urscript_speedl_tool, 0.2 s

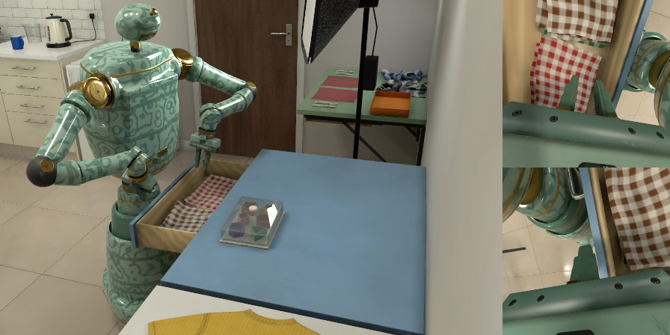R -411 844 1556, -5 90 42, 93 20 -30, 0. L -215 815 1754, -21 97 -12, -93 -16 34, 26. Base. Camera 1638, -1 43 90, 100 2 0

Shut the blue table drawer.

speedl(in_tool([0.050, -0.052, 0.057, -0.05, 0.05, -0.04]), a=5) # right
rq_move(255) # right
speedl(in_tool([0.000, 0.000, 0.000, 0.00, 0.00, 0.00]), a=5) # left
rq_move(195) # left
set_base([0.000, 0.000, 0.00])
